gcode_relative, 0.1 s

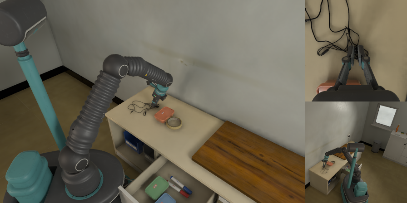R 413 493 424, -30 27 -92, 67 75 0, 8. Camera 399 -596 1282, 0 79 -61, 100 -4 -4

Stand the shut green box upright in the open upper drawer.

G91 G1 X0.1 Y0.9 Z-0.8 A-0.1 B0.2 C-1.0 S0.2
